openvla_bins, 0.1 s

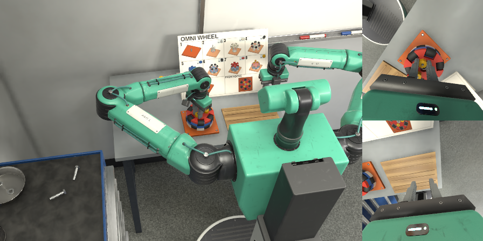R 381 -124 1693, -1 64 77, 99 -12 11, 35. L 72 -30 1696, -1 65 76, -66 -58 48, 20. Base. Camera 1362, 1 -65 -76

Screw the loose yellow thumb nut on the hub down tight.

128 128 128 128 128 128 81 128 128 128 128 120 119 33 128 128 128
